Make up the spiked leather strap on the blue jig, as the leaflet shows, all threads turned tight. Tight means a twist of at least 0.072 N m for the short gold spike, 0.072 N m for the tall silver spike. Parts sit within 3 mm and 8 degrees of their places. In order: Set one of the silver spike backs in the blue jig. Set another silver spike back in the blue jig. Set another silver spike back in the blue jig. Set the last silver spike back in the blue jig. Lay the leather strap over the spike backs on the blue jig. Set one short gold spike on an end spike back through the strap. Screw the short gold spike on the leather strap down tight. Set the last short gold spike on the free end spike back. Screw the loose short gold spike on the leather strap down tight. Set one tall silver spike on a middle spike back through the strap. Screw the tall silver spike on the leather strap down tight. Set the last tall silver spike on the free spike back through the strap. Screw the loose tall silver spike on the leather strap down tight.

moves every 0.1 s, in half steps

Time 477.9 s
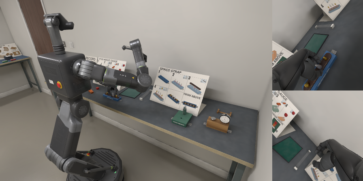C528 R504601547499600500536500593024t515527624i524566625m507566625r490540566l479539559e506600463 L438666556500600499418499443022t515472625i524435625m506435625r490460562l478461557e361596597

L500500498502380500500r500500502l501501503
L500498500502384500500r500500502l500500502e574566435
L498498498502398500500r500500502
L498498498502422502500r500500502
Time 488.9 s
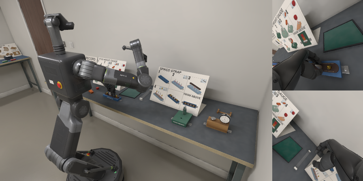C528 R504601547499600500536500593024t515527624i524566625m507566625r490540566l479539559e506600463 L439666556500600500490500401014t515469625i524440626m506439625r490460566l479461560e376614581

Lt500494500i500507500m500505500
Lt500494500i500506500m500505500
Lt500495500i500507500m500503500
Lt500496498i499503498m500502498
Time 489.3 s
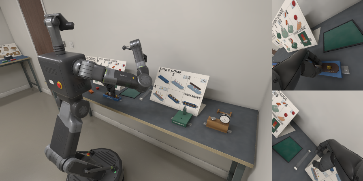C528 R504601547499600500536500593024t515527624i524566625m507566625r490540566l479539559e506600463 L439666556500600500490500401007t515465625i525445627m506441626r490460566l479461560e376614581

Lt501492496i498504497m500504497r500500498l500500498
Lt501489496i498504497m500505497r500500497
Ll501500497
L496498501502506498500t501490497r500500497
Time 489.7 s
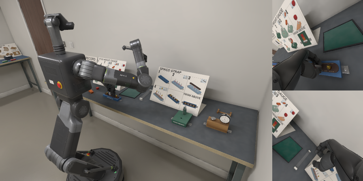C528 R504601547499600500536500593024t515527624i524566625m507566625r490540566l479539559e506600463 L439666556500600500489500401006t515464624i524444625m506442625r490460563l479461557e376614581

L498498500502520500500r500500497l501499497
L498500500500540500500r500500497e484472528
L498500500500562500500
L496500501498584500500r500499497l500500498
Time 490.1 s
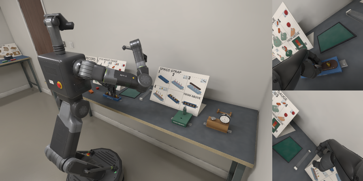C528 R504601547499600500536500593024t515527624i524566625m507566625r490540566l479539559e506600463 L439666556500600501460500409006t516464624i524444625m506442625r490460560l479460554e372610585

L496500499498604500500e439438558
L496500499500614500500
L496500499500620500500r500499498l500499498e434418555
L496500499498620500500
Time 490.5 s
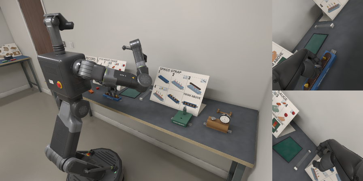C528 R504601547499600500536500593024t515527624i524566625m507566625r490540566l479539559e506600463 L438666556499600501408499461006t516464624i524444625m506442625r490459557l479459552e361597596

L496500499498622500500e469400535
L498500498498610498500t500491497r499499499l500499499
L497500497498592498500
L498498498498560498500
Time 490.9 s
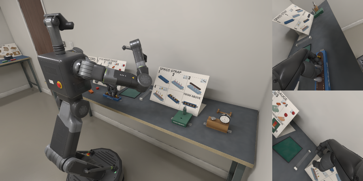C528 R504601547499600500536500593024t515527624i524566625m507566625r490540566l479539559e506600463 L438666556499600501404499529006t515464624i524444625m506442625r490458556l478458551e360578600

L498498500498530500500
hold
hold
L498500498
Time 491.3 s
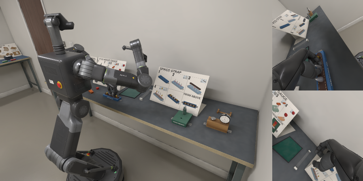C528 R504601547499600500536500593024t515527624i524566625m507566625r490540566l479539559e506600463 L438666556499600500407499536006t515464624i524444625m506442625r490458556l478458551e364571600

Lt500493498i499503499m500503499r500499500
Lt500498500i500501500m500501500
L498500498500498500500t500501500i500499500m500499500r500501500
Lt500501500i500499500m500499500r500501500
L498500498500496498500t500502500i500498500m500498500
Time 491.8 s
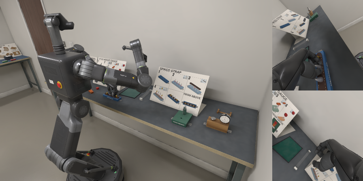C528 R504601547499600500536500593024t515527624i524566625m507566625r490540566l479539559e506600463 L438667556499600500406499535010t515466624i524443625m506440625r490458556l478458551e363572600

L498498498500486498500t500502500i500497500m500497500
L498496498500472500500t500505500i500493500m500494500r500500501l500501501
L498496498500450500500t500505500i500493500r500502503e466568503
L498496500500430500500t500503500m500497500r500501506l500501504
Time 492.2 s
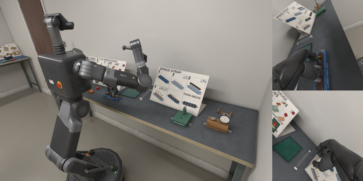C528 R504601547499600500536500593024t515527624i524566625m507566625r490540566l479539559e506600463 L438666555499600500401499513021t515471624i524436625m506435625r490460558l478459552e358580601

L498496502502406500500l501502505
L500496502502390500500r500500503l501501505e514596472
L500498500502380498500r500500502
L502498498502378498500r500500502l500500503e567580449
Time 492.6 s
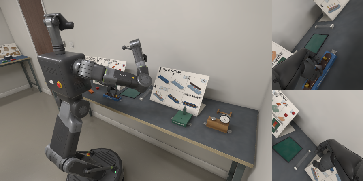C528 R504601547499600500536500593024t515527624i524566625m507566625r490540566l479539559e506600463 L438666556500600499418499443022t515472624i524435626m506435625r490460563l479461557e359598596

L500500498502378500500r500500502l500500502
L500498500502384500500r500500502e576566434
L498498498502400502500r500500502l501500501
L498498498502424502500
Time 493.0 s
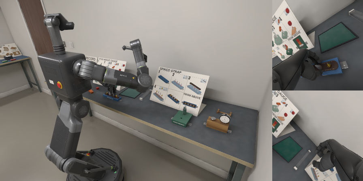C528 R504601547499600500536500593024t515527624i524566625m507566625r490540566l479539559e506600463 L439666556500600500476500403022t515472624i524435626m506435625r490460566l479461559e372612585

L495498497502456502500
hold
L498498500500496500500
hold
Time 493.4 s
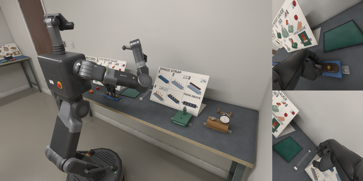C528 R504601547499600500536500593024t515527624i524566625m507566625r490540566l479539559e506600463 L438666556500600500490500401022t515472624i524435626m506435625r490460566l479461560e375615581

hold
Lt500495500i500506500m500504500
hold
Lt500495500i500506500m500504500
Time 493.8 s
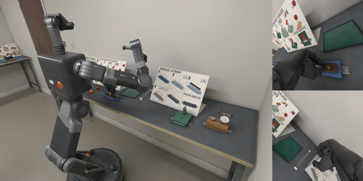C528 R504601547499600500536500593024t515527624i524566625m507566625r490540566l479539559e506600463 L439666556500600500490500401013t515468624i524440626m506438625r490460566l479461560e375615581

Lt500495500i500506500m500504500
Lt500495500i500506500m500504500
Lt500499500i500507500m500504501
Lt500500499i499501499m500502500
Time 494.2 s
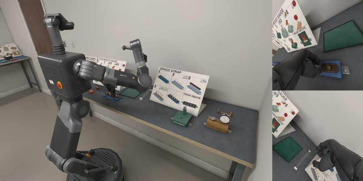C528 R504601547499600500536500593024t515527624i524566625m507566625r490540566l479539559e506600463 L439666556500600500490500401008t515466625i525445627m506442626r490460566l479461560e375615581

Lt500494498i498504498m500501499
Lt501488497i498505498m500502498r500500497l500500498
Lt501487496i499506498m500503498
L496500499500508500500m500504498r500500497l501500497
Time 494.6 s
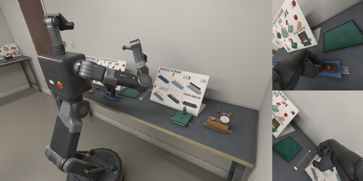C528 R504601547499600500536500593024t515527624i524566625m507566625r490540566l479539559e506600463 L439666556500600500490500401006t515464624i524445626m506441625r490460563l479461558e375615581

L496500499500520500500t501490497i498507497r500500497
L498500500500540500500l501500498e484474528
L498500500500562500500r500500497l500500498
L496500501500584500500
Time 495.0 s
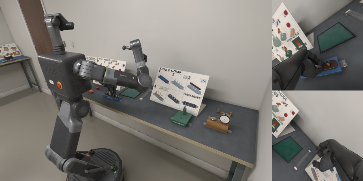C528 R504601547499600500536500593024t515527624i524566625m507566625r490540566l479539559e506600463 L439666556500600500459500409006t515464624i524445626m506442625r490460560l479461555e372611585

L496502499500602500500i499506498r500499497l500500498e439440558
L496502499500614500500
L496502499498620500500r500499497l500499498e434420553
L496502499498620500500
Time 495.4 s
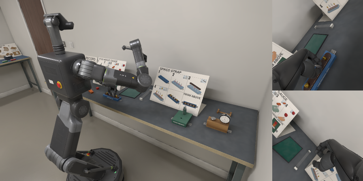C528 R504601547499600500536500593024t515527624i524566625m507566625r490540566l479539559e506600463 L438666556499600501408499462006t515464624i524445626m506442625r490459557l479460553e360598596

L496502499498620500500e473400535
L496502499498610500500r500499499l500499499
L498500498498592500500
L498500498498562498500
